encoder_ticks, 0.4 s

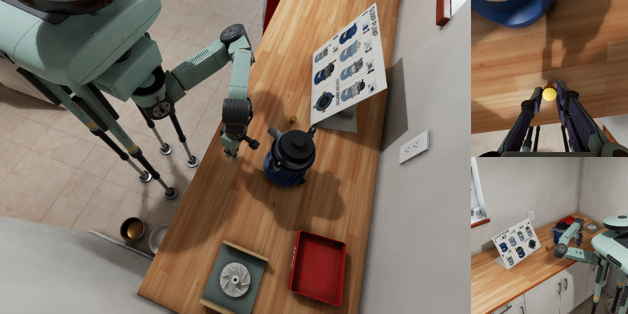R joints -66 103 67 128 65 99 -65, 563 -11 48, -1 0 -100, -4 -100 0, 25. Torso joints 618. Base. Camera 723 -331 798, -18 37 -91, 88 47 2
1301,3223,2807,3505,2782,3178,1307,25,618,0,0,2048

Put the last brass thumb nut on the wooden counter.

1302,3221,2817,3514,2794,3172,1304,42,618,0,0,2048
